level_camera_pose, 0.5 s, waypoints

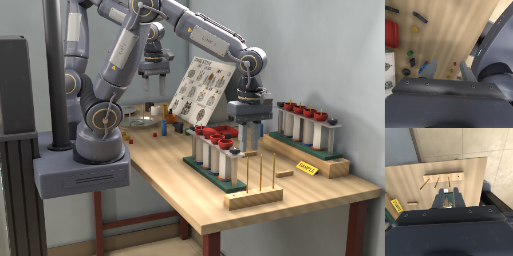R 149 380 1231, -1 100 0, -91 0 -42, 23. L -139 342 1758, 0 100 0, -77 0 -64, 57. Base. Camera 549, 0 26 97, 100 0 0
R537595558499600500409500458023 L465586690500600500423500436057 B500500500

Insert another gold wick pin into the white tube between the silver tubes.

R537599558500600500409500458023
